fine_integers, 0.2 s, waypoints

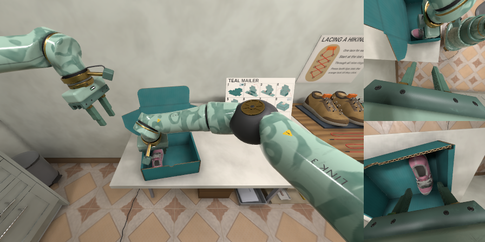R 520 114 930, 27 5 -96, -17 99 0, 65. L 505 255 1133, 3 -19 -98, -98 17 -7, 40. Base. Head 0 38. Camera 150 0 1395, 79 0 -62, 0 -100 0
51978,11433,93038,-2431,28587,391,6450,50491,25500,113341,19466,-23308,2502,4013,0,0,0,-17,6621

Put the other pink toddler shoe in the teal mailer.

51488,9375,97044,-1067,28691,519,7441,50463,25474,113357,19473,-23313,2500,4013,-35,-6,0,107,6780
